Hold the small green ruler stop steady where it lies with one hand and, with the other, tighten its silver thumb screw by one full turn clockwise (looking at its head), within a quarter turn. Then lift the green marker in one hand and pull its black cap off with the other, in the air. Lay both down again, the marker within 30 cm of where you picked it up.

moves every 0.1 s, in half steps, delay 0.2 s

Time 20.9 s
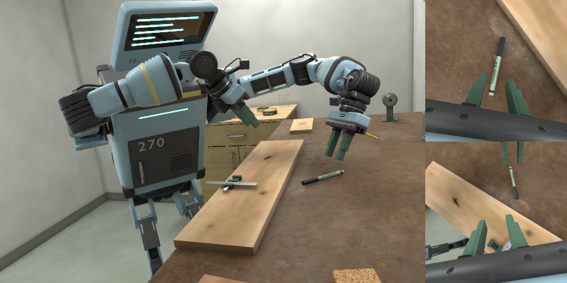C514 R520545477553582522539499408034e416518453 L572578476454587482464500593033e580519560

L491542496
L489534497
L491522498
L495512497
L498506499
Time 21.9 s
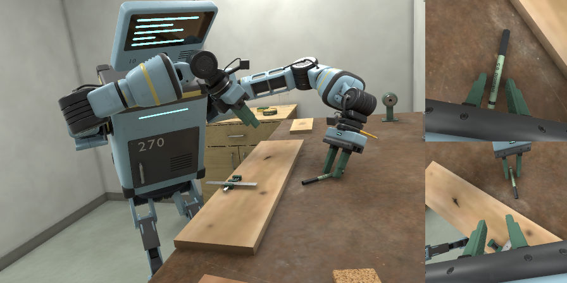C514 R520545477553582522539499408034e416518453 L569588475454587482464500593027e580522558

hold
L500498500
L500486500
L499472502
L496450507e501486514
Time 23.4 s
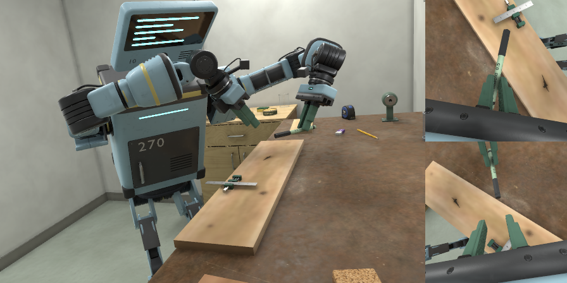C514 R520545477553582522539499408034e416518453 L552554488454587481462500592010e580512576

L478500495
L491502496
hold
L500500500
hold
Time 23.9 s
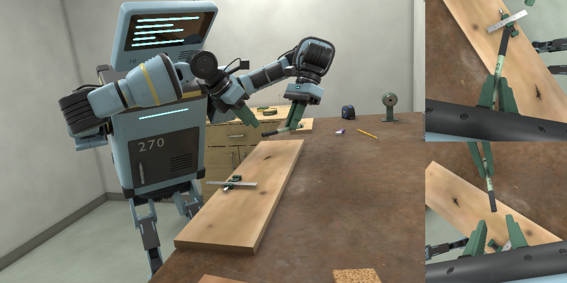C514 R520545477553582522539499408034e416518453 L546554487454587480461500592010e580511575

R502500500
R507508502
R514516507
R521524511502502500500
R528530516
R533530517
R534526514
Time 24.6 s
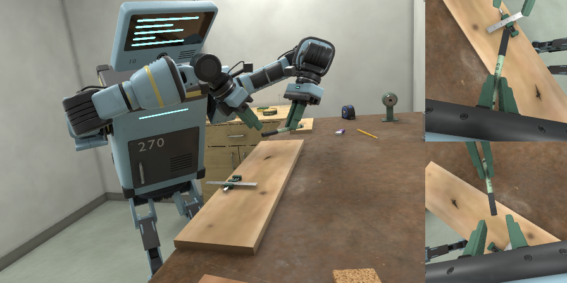C514 R524549478553582522539500408034e420520454 L546554488454587480461500592010e580511575

R530520513
R526512512
R518504508
R512502505
hold
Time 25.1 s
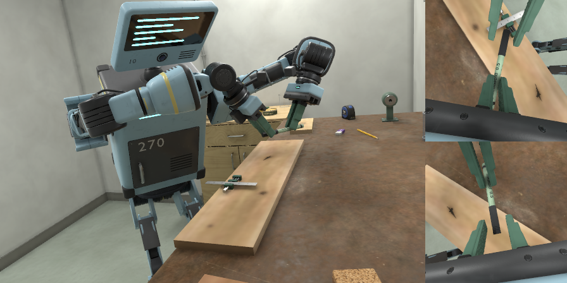C514 R532554482553582522539500408034e427522458 L546554488454587480461500592010e580511575

hold
R500500498500500500466
hold
hold
hold
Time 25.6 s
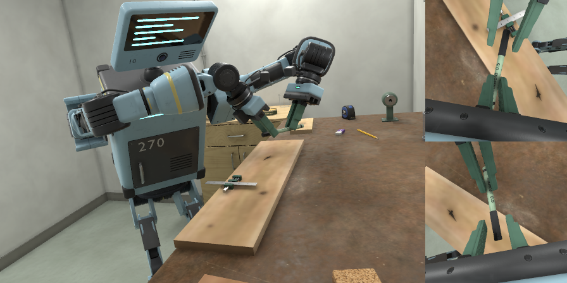C514 R533554482553582522539500408022e428522458 L546554488454587480461500592010e580511575

hold
L503500503
L509500504
R498500499 L518502508
R495500495 L525502510
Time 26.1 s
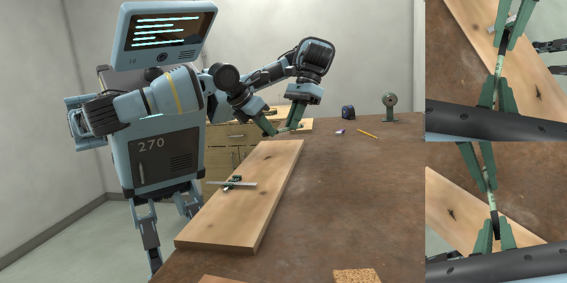C514 R533554483553582523539500408013e428522458 L547554488454586480461500592010e580511575

R493498496 L534500514
R494498499 L537500516
R496500499 L544500518
R496502499 L547502517
R493508506500502500500 L549514500e503514497
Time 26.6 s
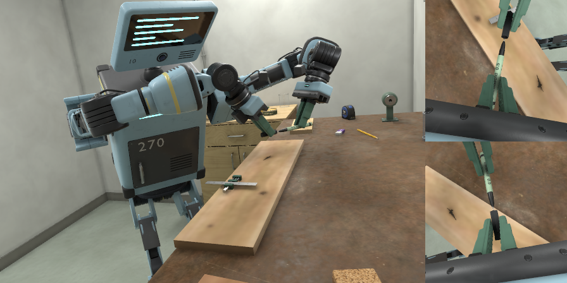C514 R532554482553582522539500408013e427522457 L558554492454587480461500592010e580514579

R493518514500508500500 L549532482
R490534527500516500500 L540554460502502500500
R486548536500524500500 L528566444
R484558537500528500500 L517576442500502498500
R486564534500530500500 L510580448498502499500
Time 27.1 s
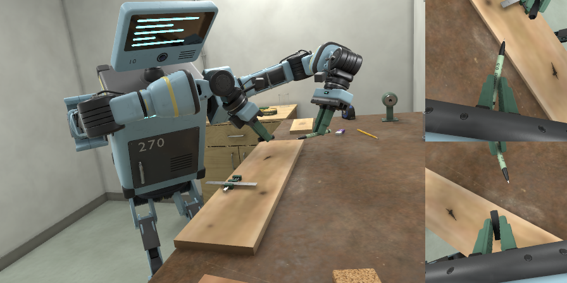C514 R529563489556582514525500403013e424522456 L568566483454587482462499593010e580516571

R490564527500530500500 L505576462498502500500
R492560518500528500500e512500507 L504568474500502500500
R496552509500524500500 L503556485500502500500e500526475
R497542503500520500500 L500546492e501524487
R498530500 L500532498
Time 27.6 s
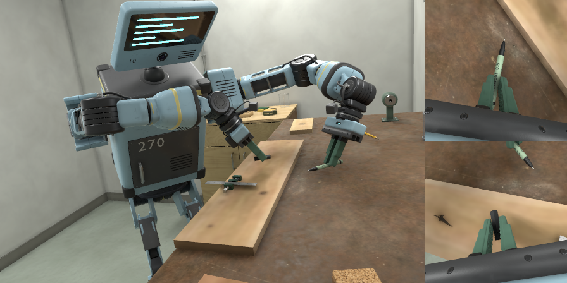C514 R526578494558581501502500400013e426523457 L569584475453587483464499593010e580521559

R500516500 L500514498
L500508500
hold
hold
hold
